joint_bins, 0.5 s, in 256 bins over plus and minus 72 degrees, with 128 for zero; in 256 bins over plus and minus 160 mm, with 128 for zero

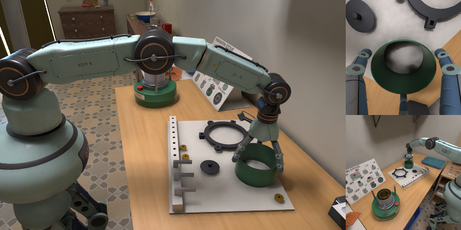R joints 16 70 40 1 66 -11, 664 -196 86, 0 0 -100, 100 -10 0, 142, tips 0 -82 147, 71 41 147, -70 41 147. Torso joints 315. Base. Camera 228 -729 644, 21 82 -53, 97 -26 -1

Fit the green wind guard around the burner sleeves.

128 128 128 128 128 128 245 128 132 128 124 125 128 132 125 128 128 128 128 128
